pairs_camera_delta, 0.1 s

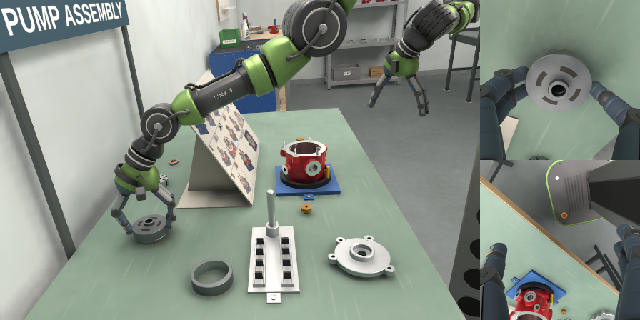R 441 -152 1005, 9 91 41, 71 24 -67, 126, tips 0 -75 146, 12 74 147, -12 74 147. L -203 141 792, 9 90 42, -97 19 -19, 68, tips 0 43 145, 12 -43 146, -12 -43 146. Base. Camera 1319, -9 -91 -41

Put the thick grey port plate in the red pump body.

R: position x=+1 y=+0 z=+0 thumb thumb_x=+0 thumb_y=+1 thumb_z=+0 index index_x=+0 index_y=+0 index_z=+0 middle middle_x=+0 middle_y=+0 middle_z=+0 | L: position x=-2 y=-9 z=-3 rotation rx=+0.0 ry=-0.1 rz=+0.3 grip=-15 thumb thumb_x=+0 thumb_y=-33 thumb_z=-8 index index_x=+0 index_y=+28 index_z=-5 middle middle_x=+0 middle_y=+28 middle_z=-5 | base forward=+0 left=+0 turn_left=+0.0
